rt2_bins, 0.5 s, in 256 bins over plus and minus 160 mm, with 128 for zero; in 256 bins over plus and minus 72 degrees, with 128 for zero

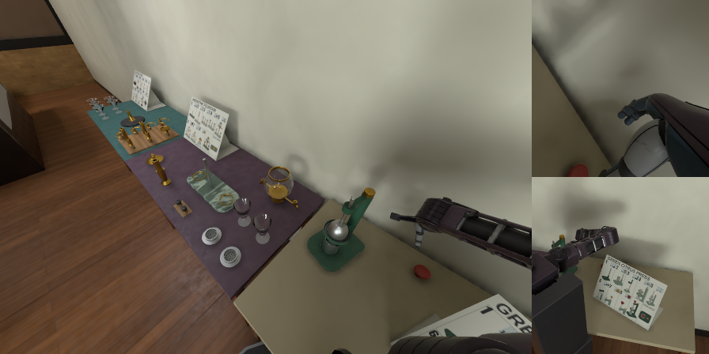R 308 -568 189, -23 -18 -96, 63 -77 -1, 76, tips 13 -5 104, 20 84 105, 6 84 105, -8 33 55, -18 33 49. Base. Head -14 43. Camera 129 -25 718, 71 -18 -68, -25 -97 0

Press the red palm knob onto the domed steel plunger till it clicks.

0 83 93 50 119 139 111 12 128 128 128 128 128 128 128 128 128 128 128 128 128 128 128 128 128 128 128 128
